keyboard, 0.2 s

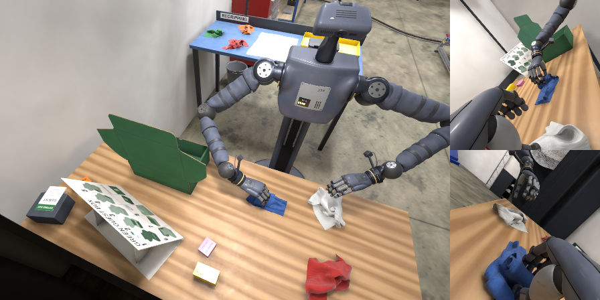R 193 931 505, 38 91 -16, 84 -41 -34, 25, tips 15 25 124, 21 65 126, 4 65 125, -12 64 122, -28 71 109. L 501 844 495, -42 91 -8, 89 42 15, 56, tips 15 -12 124, 21 -83 125, 4 -83 125, -13 -83 122, -28 -84 109. Base. Camera 962, 2 76 65, 100 -2 0

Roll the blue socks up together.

R> f1 l1 x8 thumb 0 3 0 index 0 -4 0 middle 0 -3 0 ring 0 -4 0 little 0 -3 0
